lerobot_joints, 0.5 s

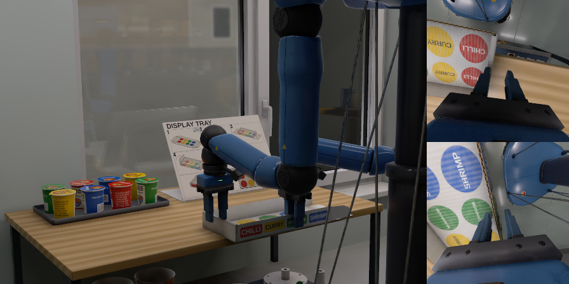R joints -45 -4 104 0 -100 -44, 310 20 846, 0 0 -100, -100 1 0, 30. L joints 6 -6 113 1 -106 -6, 389 242 882, 1 -2 -100, 1 100 -2, 34. Torso joints 750. Base. Camera -1017 1155 1357, 83 -54 -16, -54 -84 -2
{"right_j1.pos": -45.4, "right_j2.pos": -3.9, "right_j3.pos": 104.0, "right_j4.pos": 0.2, "right_j5.pos": -100.0, "right_j6.pos": -44.0, "right_grip.pos": 32, "left_j1.pos": 5.9, "left_j2.pos": -6.5, "left_j3.pos": 113.1, "left_j4.pos": 1.2, "left_j5.pos": -106.4, "left_j6.pos": -6.2, "left_grip.pos": 36, "t1.pos": 749.7, "forward.pos": 0.0, "left.pos": 0.0, "turn_left.pos": 0.0}

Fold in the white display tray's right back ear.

{"right_j1.pos": -39.9, "right_j2.pos": -5.8, "right_j3.pos": 115.4, "right_j4.pos": 1.2, "right_j5.pos": -102.4, "right_j6.pos": -39.7, "right_grip.pos": 32, "left_j1.pos": 2.2, "left_j2.pos": -8.0, "left_j3.pos": 117.9, "left_j4.pos": 0.4, "left_j5.pos": -108.8, "left_j6.pos": -12.5, "left_grip.pos": 36, "t1.pos": 749.4, "forward.pos": 0.0, "left.pos": 0.1, "turn_left.pos": 0.0}
